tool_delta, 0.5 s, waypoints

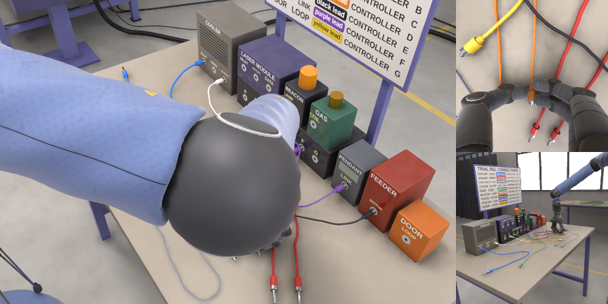R 65 868 580, 2 100 -8, 98 0 20, 6, tips 0 -17 159, 15 9 160, -15 15 160. Base. Camera 874, 0 70 71, 100 0 0

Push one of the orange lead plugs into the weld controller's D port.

R500500500500500500494t500505498i500498498m500498499 B500500500
